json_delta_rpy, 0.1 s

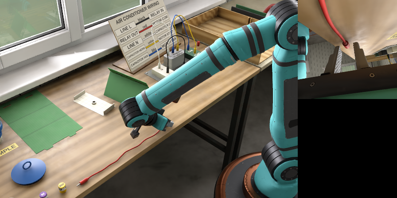R 476 219 21, -12 -75 -65, 99 -16 0, 27. Base. Camera -52 1072 885, 47 -65 -60, -81 -58 0

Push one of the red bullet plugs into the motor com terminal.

{"arm": {"position": {"x": 0.4, "y": -0.4, "z": -0.4}, "rotation": {"roll": 0.1, "pitch": -0.3, "yaw": 0.0}, "grip": 0.00}}
